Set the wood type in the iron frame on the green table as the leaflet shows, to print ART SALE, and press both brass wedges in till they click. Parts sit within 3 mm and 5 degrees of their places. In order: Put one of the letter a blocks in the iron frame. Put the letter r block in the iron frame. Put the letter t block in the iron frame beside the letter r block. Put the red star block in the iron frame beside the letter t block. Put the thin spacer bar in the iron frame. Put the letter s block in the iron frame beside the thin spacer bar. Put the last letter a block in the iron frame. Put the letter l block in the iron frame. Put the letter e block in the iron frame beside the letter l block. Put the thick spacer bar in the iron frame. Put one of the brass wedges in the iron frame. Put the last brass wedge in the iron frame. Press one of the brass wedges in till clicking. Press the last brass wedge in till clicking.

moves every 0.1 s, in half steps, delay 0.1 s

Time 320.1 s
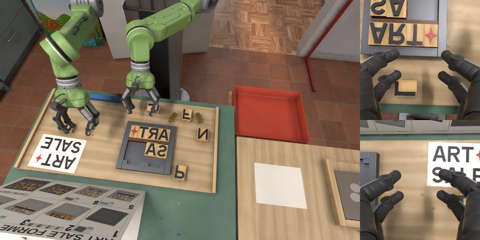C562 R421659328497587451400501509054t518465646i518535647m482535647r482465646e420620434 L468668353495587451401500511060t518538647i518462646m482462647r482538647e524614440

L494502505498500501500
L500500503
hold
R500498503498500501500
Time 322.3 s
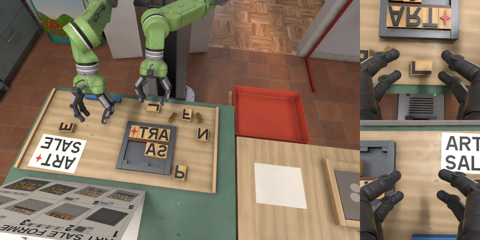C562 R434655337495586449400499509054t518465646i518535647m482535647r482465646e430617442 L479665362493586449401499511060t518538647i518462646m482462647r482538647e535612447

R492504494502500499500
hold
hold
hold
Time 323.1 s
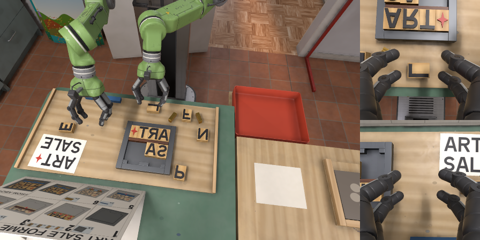C562 R432656335495587450400500509054t518465646i518535647m482535647r482465646e430617441 L477666361494586450401500511060t518538647i518462646m482462647r482538647e534612447

Re500498500 L502524499e497518497
Rm500503500 L503536497500498500500
L505542496
L502540496500498500500
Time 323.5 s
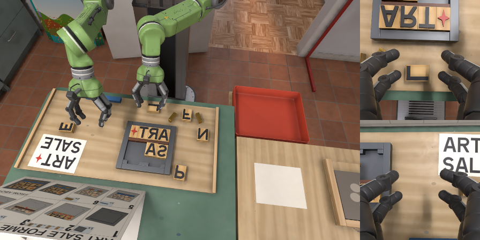C562 R431656335496587450400500509060t518462646i518537647m482538647r482463646e430617441 L476671359495587450401500511060t518538647i518462646m482462647r482538647e533615446

L502538499
L500530500
L500520503
L500510503
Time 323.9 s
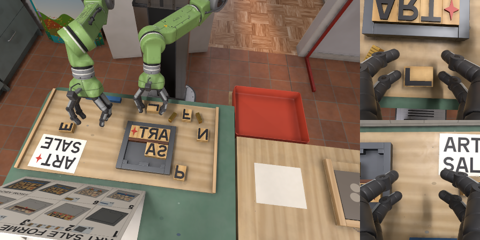C562 R431656335496587450400500509060t518462646i518538647m482538647r482462646e430617441 L477678359495587450400500510060t518538647i518462646m482462647r482538647e533617445

hold
hold
hold
hold
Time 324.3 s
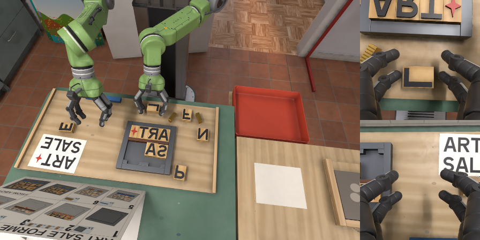C562 R431656335496587450400500509060t518462646i518538647m482538647r482462646e430617441 L477680359495587450400500510060t518538647i518462646m482462647r482538647e533617445

hold
R503498503 L501500502
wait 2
L501498502
hold
Lt500498500i500502500m500502500r500498500
Lt500495500i500505500m500505500r500495500
Lt500495500
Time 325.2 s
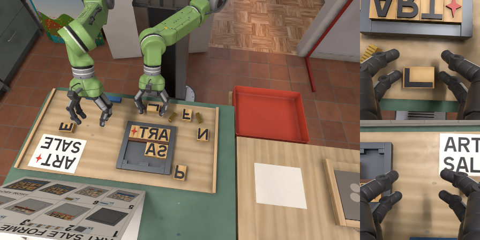C562 R431656335496587450400500509060t518462646i518538647m482538647r482462646e430617441 L477680359495587450401500510060t518538647i518462646m482462647r482538647e533617445

Lt500495500i500505500m500505500r500495500
Lt500498500
Lt500494499i500509499m500509499r500491499
R500500503 Lt500499500i500501500m500501500r500499500
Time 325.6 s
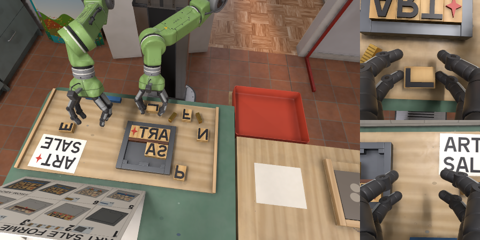C562 R431656335496587450400500509060t518462646i518538647m482538647r482462646e430617441 L477680359495587450400500510049t518532647i518468646m482467647r482532647e533617445

R490500503 Lm500501500r500499500
R474502504503498500500 L500496503i500498501m500501500
R449506504506498500500 L500486503m500502500r500498500
R424512504509498498500 L501474502
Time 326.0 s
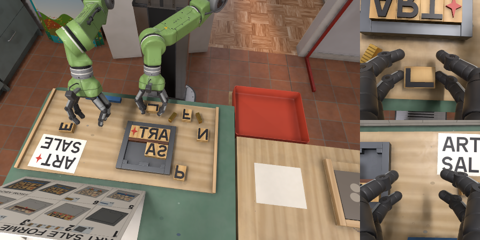C562 R429656335496587451400500509060t518462646i518538647m482538647r482462646e429617441 L477680359495587450400500510045t518531647i518470647m482468647r482532647e533617445

R405524505510496499500 L500460500500502500500m500503500
R396536507511496501500 L499452496500506500500
R399546508511496501500 L494456481500518500500m500503499r500497499
R407550505510496499500 L490470467502534499500m500503499
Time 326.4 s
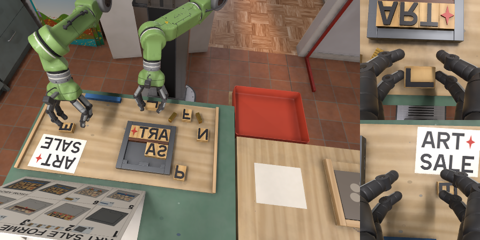C562 R411661336498590457400500506060t518462646i518538647m482538647r482462646e427617438 L477672358494586450401500512045t518531647i518470647m482468647r482532647e533615446

R430542504507498499500 L486478449502554499500
R456530504504498502500 L484480438500568500500
R481514503501500502500 L483482431498574501500m500504500r500496500
R495504504 L483488431498578501500
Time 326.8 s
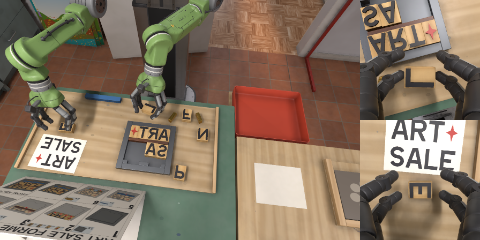C562 R396670337499593462400501504060t518462646i518538647m482538647r482462646e422618433 L473667349478587456411500545045t518531647i518470647m482468647r482532647e529615442

L484494432500578500500
L484498432500578500500m500504499r500496499
L484504432498578501500
L484510432498578501500r500495499
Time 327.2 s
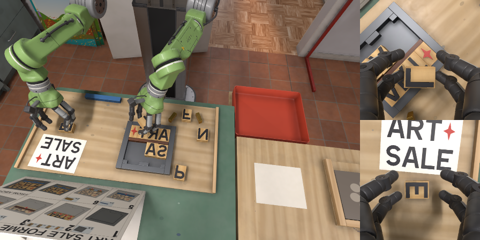C562 R395671337499593462400500504060t518462646i518538647m482538647r482462646e422618433 L469666335458587474447500585045t518531647i518470647m482469647r482532647e521615423

L485512434498572501500
L488510439498566501500
L492506457498550501500m500505499
L495502473497532500500r500495499
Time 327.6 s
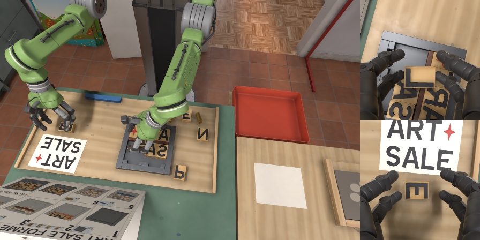C562 R395671337499593462400500504060t518462646i518538647m482538647r482462646e422618433 L465670322450587499497499600045t518531647i518470647m482469647r482531647e516610397

L498500488499514498500
L499496498499504498500
Lr500494499
hold
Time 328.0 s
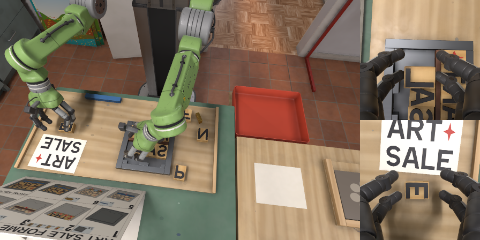C562 R395671337499593462400500504060t518462646i518538647m482538647r482462646e422618433 L465670318451587507512499599045t518531647i518470647m482469647r482531647e515607389

hold
R507516499 L500516497513500497500m500506499
R513532497501502502500 L498528494526502494500
R512538498 L498530491533502493500
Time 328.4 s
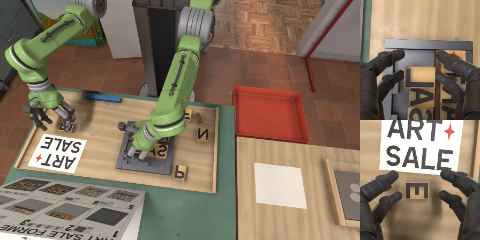C562 R396672337499593462400500504060t518462646i518538647m482538647r482462646e422619433 L465671318451587509512496599045t518531647i518470647m482469647r482531647e514606387

R504532499 L498526491532500494500
R501524502 L506516500521498497500
R501516504 L510504512509500498500
L511500517r500493499
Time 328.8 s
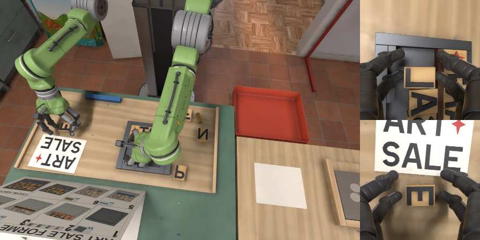C562 R397679336498593463400500505060t518462646i518538647m482538647r482462646e423620433 L464677317454585528512475596045t518531647i518470647m482469647r482531647e510596370

R502500506 Lm500506499
hold
hold
Lm500508499
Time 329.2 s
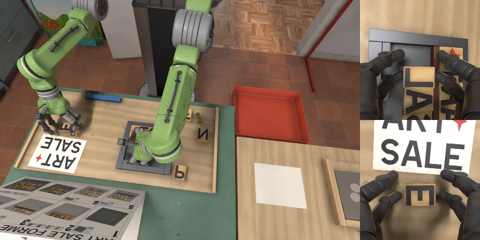C562 R397680337498593463400500505060t518462646i518538647m482538647r482462646e423621433 L465677319455585529512474596045t518531647i518470647m482468647r482530647e511597371

hold
Rt500504500i500496500m500495500r500504500 Lt500504500i500495500m500502499r500498499
Rt500505500i500495500r500505500 Lt500506500i500494500m500499499r500500499
Rt500505500i500495500m500495500r500505500 Lm500498499r500501499
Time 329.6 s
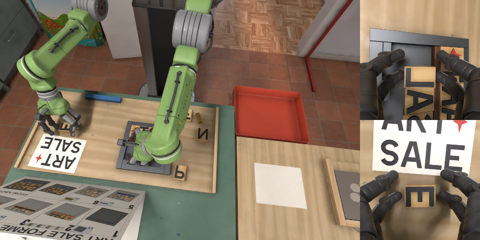C562 R397680336498593463400500505059t518462646i518537647m482537647r482463646e423621433 L465677318455585529512474596047t518532647i518469647m482469647r482532647e511597371

Rt500505500i500496500m500496500r500504500 Lr500502499
Rt500503500i500495499m500495499r500505499 Lm500497500
Rt500501500i500499500m500499500r500501500 Lr500503500
Rt500501500i500498500m500497500r500503500 L503494503m500496501r500503501
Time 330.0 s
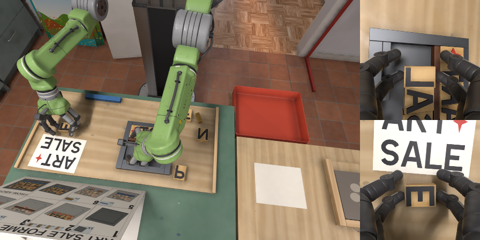C562 R397680336498593463400500505047t518469646i518531646m482532647r482468646e423621433 L466677318455585528512474596057t518537647i518464647m482468646r482533646e511597371

R501496502t500505499i500493499m500491498r500508499 L503486503m500495501
R501490502t500509498i500488497m500486497r500513497 L503476503500498500500m500495501e502506509
R501480502t500499500i500502500m500499500r500501500 L504464502500496500500m500498500e506514516
R501468502t500496501 L509462498498488501500e511522522
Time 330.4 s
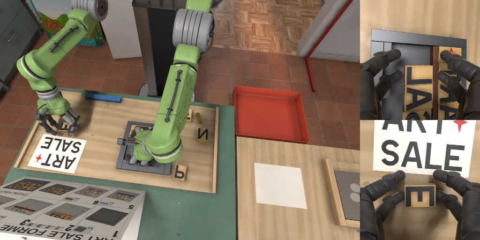C562 R397680336498593463400500505035t518474645i518524645m482531646r482469646e423621433 L466675318455585528512474596057t518537647i518464647m482464647r482536647e511597372

R506454500500498500500 L521466490496472501500
R517452499500490500500i500503501r500502500 L534474484494454500500
R539458490500476500500 L548476480492436499500
R567466483500460500500r500503500 L560476481492424499500
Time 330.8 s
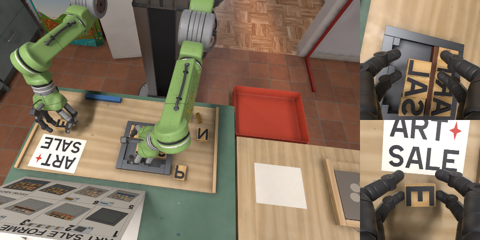C562 R398672336499593463400500502044t518470646i518530646m482532647r482468647e423618433 L469668316451586517493477597057t518537647i518464647m482463647r482536647e515602380

R591472475500444500500m500498500 L566480491490416498500e532550596
R606474470499432498500e503498479 L571484503490414495500e526546604
R613480469500428497500m500497499 L573492521492416494500
R615484468502426499500r500503499 L581496539492416494500
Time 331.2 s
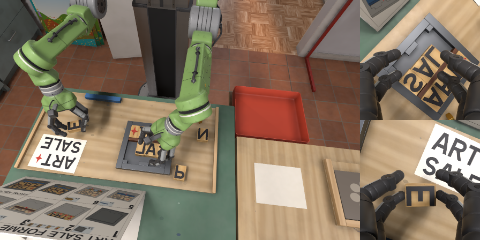C562 R418665330514593465408499460045t518470646i518531647m482532647r482468647e425616426 L484664313455587479435485574057t518537647i518464647m482463647r482536647e523613406

R615494468502426499500 L586506561492416491500
R614502471499426498500m500496499 L590510578495416488500
R613512472499426498500r500504499 L596516597498416488500
R609518473499428498500 L598520609499416490500
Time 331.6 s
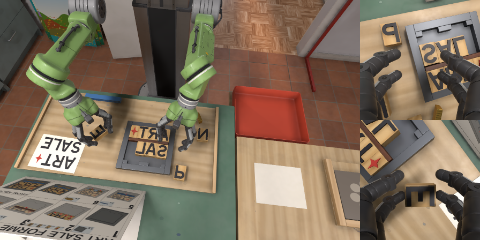C562 R442665324530593478441500420045t518470646i518531647m482532646r482468647e428612413 L503665325481587455404492525057t518537647i518464647m482463647r482536647e526616433

R603522476500434497500m500496500r500504500 L595524611501422489500
R587520479500444497500 L583522600501434489500
R561516485499460498500 L559518576501452492500
R535508491499476498500 L535512547502470496500
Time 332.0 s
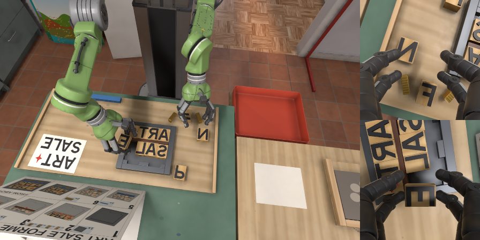C562 R461669320536593492477501403045t518470646i518531647m482532647r482469647e432609402 L520668344508588452402497479057t518537647i518464647m482463647r482536647e529614450

R513504500m500495499r500505499 L515508524
R501500502
R497500503498500501500 Le499548493
R498498501
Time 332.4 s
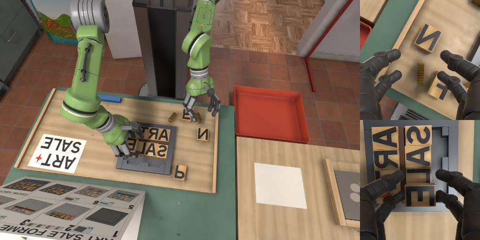C562 R465671319538593496488501401045t518470646i518531647m482531647r482469647e434608398 L525670350515588454406499466057t518537647i518464647m482463647r482536647e530614454

Rm500495499
Le499536493
Rr500505499 Le499536493
Rm500494499 Le499524496
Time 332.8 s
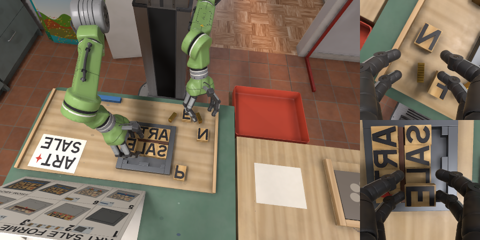C562 R465671319537593496488500401045t518470646i518531647m482531647r482469647e434608398 L525670350516588455406499466057t518537647i518464647m482463647r482536647e530616454

hold
hold
Rr500506498
hold
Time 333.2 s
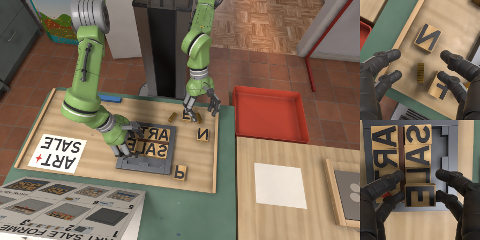C562 R465671319537593496488500401045t518470646i518531647m482531647r482469647e434608398 L525670350515588454406499466057t518537647i518464647m482463647r482536647e530619454

R497500503499500490500 Lt500495500i500505500m500504500r500495500
R488508505495498470500r500506499 Lt500490500i500510500m500510500r500490500
R480514507492498454500 Lt500488500i500512500m500512500r500488500
R477516507494500450500 L498498501t500488500i500512500m500512500r500488500
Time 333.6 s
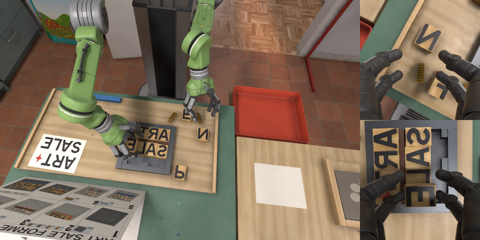C562 R465671319545589495489500401045t518470646i518531647m482531647r482469646e432610399 L525670350515588455406499466048t518532647i518468647m482467647r482532647e530619454

R483514504496500459500m500493499 Lt500495500i500506500m500505500r500495500
R490510501500500476500 Lt500496500i500504500m500505500r500496500
R496506501503500492500 Lt500497499i500505498m500504499r500495499
R496502501 Lt500499500i500501500m500501500r500499500
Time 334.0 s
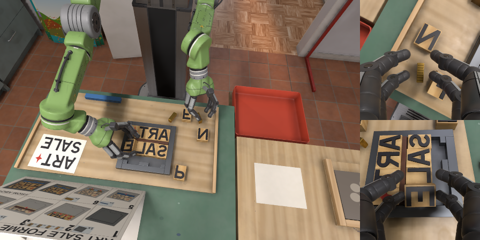C562 R462674319568573493489501401045t518470646i518531647m482531647r482469646e425613399 L525670350516588455406499466028t518522647i518478647m482477647r482522647e530619454

R494502502501500502500 Lm500501500r500499500
R496500501505498503500r500507500
R500500500512498511500
R507504496518496521500
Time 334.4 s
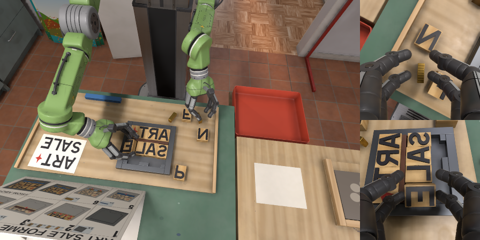C562 R461675319567574497490505401045t518470646i518531647m482531647r482469647e425611396 L525670350515588455406499466025t518521647i518480647m482479646r482520647e530619454

R515508493524496532500r500507499
R518508490530494538500
R516504497527494538500m500493498
R511500507516496528500e530478467 Le499498498
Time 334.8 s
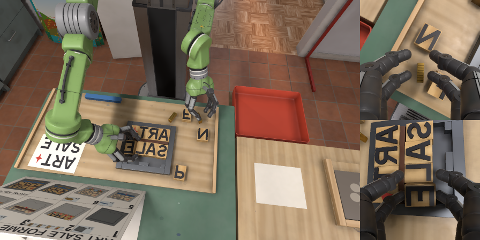C562 R463677318552584511491518402045t518470646i518531647m482531647r482469647e430602386 L525670350516588455406499466025t518521647i518480647m482479646r482520647e530619454

R506500513506498516500r500508498
Rm500493499
hold
Rm500491499
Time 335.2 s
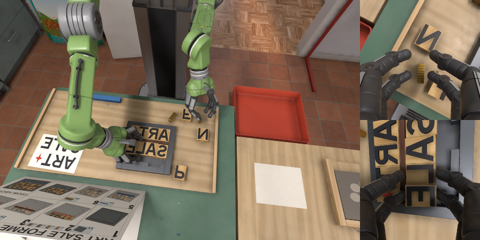C562 R464677319540590518489524404045t518470646i518531647m482532646r482470647e434600382 L525670350515588455406499466025t518521647i518480647m482479646r482520647e530619454

R500500503
Rt500495500i500505500m500495499r500501499
Rt500494500i500506500m500497499r500498499
Rm500498499r500497499
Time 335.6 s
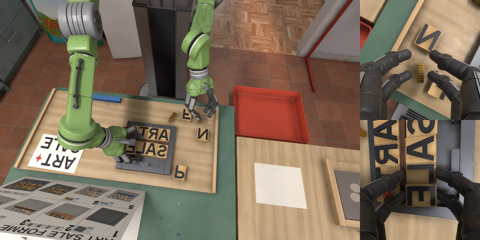C562 R464677319540590518490524404047t518469646i518531647m482532647r482470647e434600382 L525670350516588455406499466025t518521647i518480647m482479646r482520647e530619454

Rm500499499r500497499
Rr500496500
Rm500499500r500496501
R500496503m500500501
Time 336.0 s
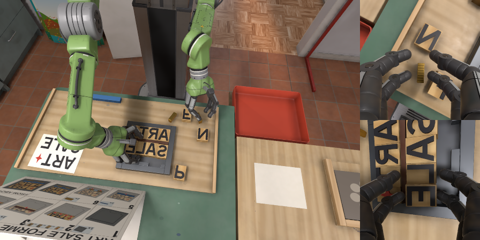C562 R464677319540590518490524404056t518464646i518536647m482533646r482466645e434600382 L525670350515588455406499466025t518521647i518480647m482479646r482520647e530619454

R500488503
R500478503496500501500m500501500
R500470506483500501500m500502500
R501468510476500502500
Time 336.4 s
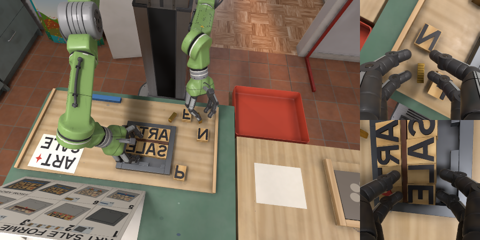C562 R464675319540590517490523403056t518464646i518536647m482534647r482464647e434600383 L525670350515588455406499466025t518521647i518480647m482479646r482520647e530619454

R501478510m500502500
hold
R500500500500500500500
hold
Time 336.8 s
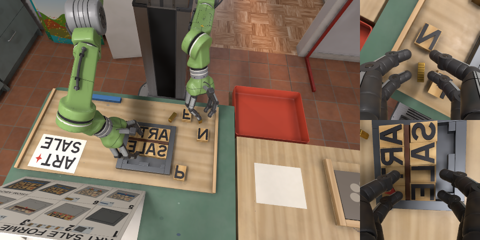C562 R464671320539592507489512401056t518464646i518536647m482536647r482464647e434604392 L525670350515588454406499466025t518521647i518480647m482479646r482520647e530619454

R498500501
R495496507500504500500t500495500i500504500m500505500r500496500
R487490519499512498500t500490500i500510500m500510500r500490500
R476484534497526497500t500485500i500515500m500515500r500485500e485536560 Le499498498
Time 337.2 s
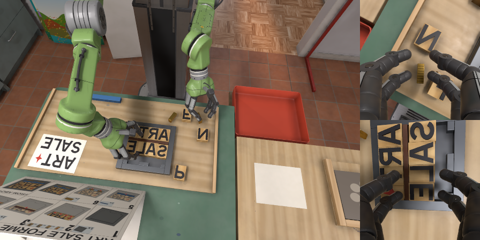C562 R464671320539592506487512402061t518461646i518538647m482539647r482462647e433605394 L525670349515588455406499466025t518521647i518480647m482479646r482520647e530619454

R460478555495546497500t500483500i500517500m500517500r500483500e478556598
R449474573495560497500t500483500i500518500m500518500r500482500e479560626 Le499504496
R438474584495570497500t500485500i500518500m500518500r500482500e481562645 Le500504497
R434480593493578498500t500486500i500518499m500518499r500482499e488550655
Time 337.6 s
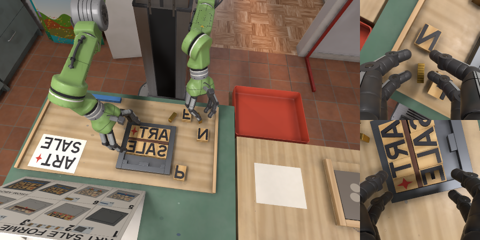C562 R457667329540591492461509409098t518443647i518556647m482557647r482444647e430614411 L525670350515588455406499466025t518521647i518480647m482479646r482520647e530619454

R431486598493582498500t500484497i500518496m500517496r500482496e497536663
R428496601492584499500t500482494i500517493m500517493r500483493
R427510602493584501500t500485493i500513493m500513493r500487493
R428516601491584502500t500490495
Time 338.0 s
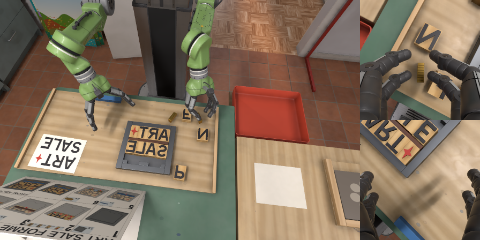C562 R440664350527589463413505450126t518419643i518581642m482581642r482419642e429623453 L525670350515588455406499466025t518521647i518480647m482479646r482520647e530619454

R433522597493580504500t500495497i500504497m500504497r500496497
R438524587492572506500t500499499
R455520565495554507500
R471514540498534504500t500501500
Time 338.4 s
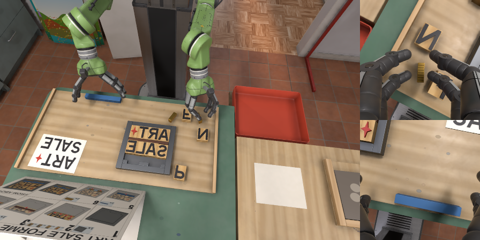C562 R428668367504587451400502496126t518412638i518587639m482587639r482413639e431621473 L525670350515588455406499466025t518521647i518480647m482479646r482520647e530619454

R486508520500516503500
hold
hold
hold
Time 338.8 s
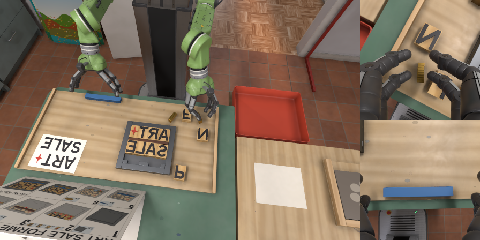C562 R423670372494587451401500512126t518413639i518587638m482587638r482413638e430619480 L525670350516588455406499466025t518521647i518480647m482479646r482520647e530619454

hold
R500500500
R502508499
R503520497500502500500e497516500 Le500498500
R506530498
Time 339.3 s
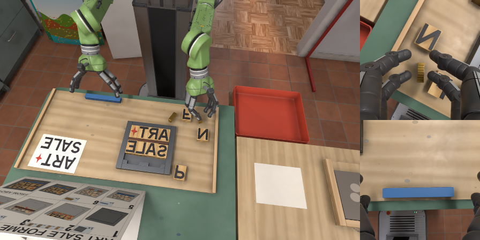C562 R424671372494587451401500512126t518413639i518587638m482587638r482413638e430619480 L525670350515588454406499466025t518521647i518480647m482479646r482520647e530619454

R507532496
R505532496498500501500
R502532499
R501528502
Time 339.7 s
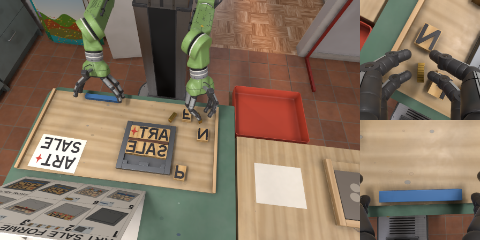C562 R425678371493587450401500513126t518413639i518587638m482587638r482413638e429622479 L525670350516588455406499466025t518521647i518480647m482479646r482520647e530618454

R501520502
R500510500
hold
hold
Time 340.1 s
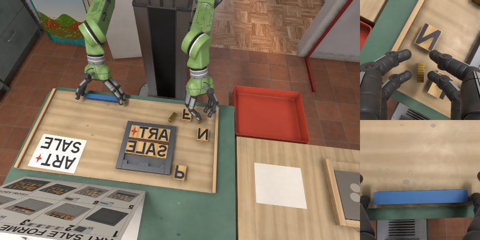C562 R425681371493586450401500513126t518413639i518587638m482587638r482413638e429623479 L525670350516588455406499466025t518521647i518480647m482479646r482520647e530618454

hold
Rt500506503i500495503m500495503r500505503
Rt500506503
Rt500505503i500495503m500496503r500504503
Rt500502502i500496503m500497503r500503503
Rm500496503r500503503
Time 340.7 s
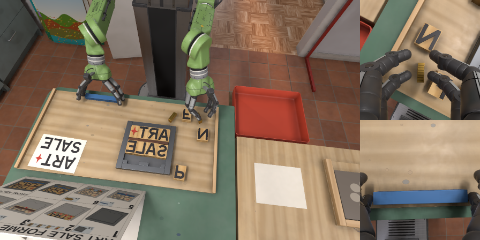C562 R425681371493586450401500513126t518418641i518583641m482583641r482417641e429623479 L525670350516588455406499466025t518521647i518480647m482479646r482520647e530618454

Rt500502502i500496503m500495503r500505503
Rt500503502m500498501r500502501
Rt500502500i500495502m500492503r500509503
Rt500504501i500491503m500486505r500514505
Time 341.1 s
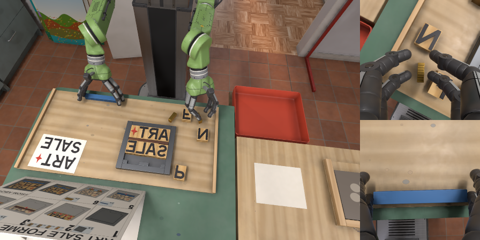C562 R425681371493586450401500513126t518421644i518579644m482582643r482418643e429623479 L525670350516588455406499466025t518521647i518480647m482479646r482520647e530618454

Rt500506502i500487504m500482507r500518507
Rt500506502
Rm500483506
Rt500496499i500510497m500497502r500503502
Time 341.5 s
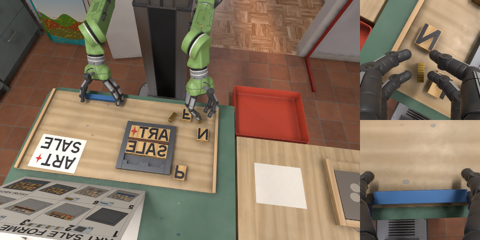C562 R425681371493586450401500513124t518427646i518567648m482581643r482419643e429623479 L525670350516588455406499466025t518521647i518480647m482479646r482520647e530618454

Rm500496502r500504502
Ri500510497
Rm500494503r500507503
Rm500493503
